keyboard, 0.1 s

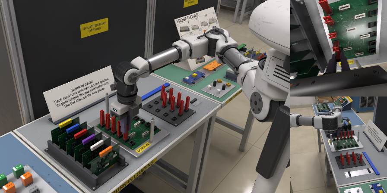R -39 663 858, -1 100 -1, 65 1 76, 14. Base. Camera 737, 2 52 85, 100 -5 0

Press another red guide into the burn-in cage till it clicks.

> z15
